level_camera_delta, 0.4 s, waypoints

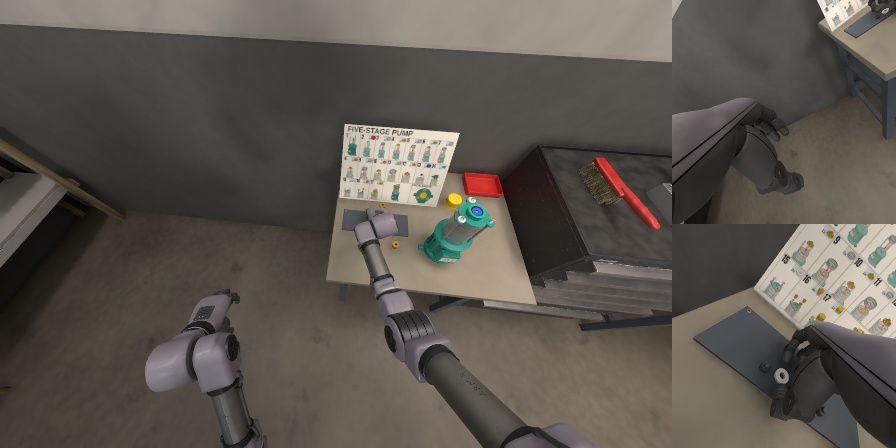R 140 810 445, 0 100 1, 3 -1 100, 17, tips 15 24 109, 23 69 110, 5 44 74, -11 40 66, -27 38 59. L -286 659 82, -5 100 -2, 12 -1 -99, 59, tips 15 -10 125, 24 -84 126, 5 -84 125, -14 -85 122, -36 -84 109. Base. Camera 1574, 0 87 49, 100 0 0

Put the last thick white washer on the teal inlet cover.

R500500500500500500491t500505500i499493500m500500500r500500500l500500500 L500500500500500500501t500500500i500500500m500500500r500500500l500500500 B500500500
